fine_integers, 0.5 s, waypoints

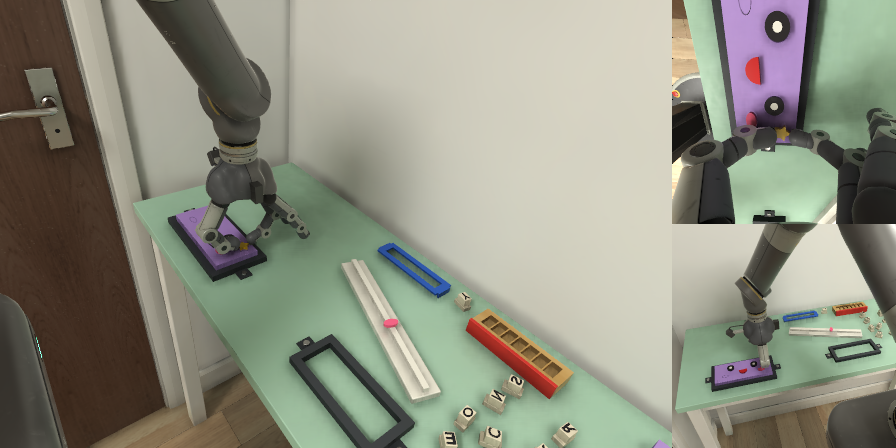R 489 268 31, 0 0 -100, 100 -2 0, 14, tips 0 -21 158, 30 111 167, 0 16 160, -30 111 167. Camera 206 -307 509, 55 62 -56, 78 -62 7
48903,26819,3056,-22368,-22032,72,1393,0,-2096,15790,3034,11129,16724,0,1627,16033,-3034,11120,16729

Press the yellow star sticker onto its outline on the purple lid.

48927,26837,2789,-22367,-22035,45,2080,0,-2356,15831,3034,11312,16586,0,1968,16037,-3034,11307,16588
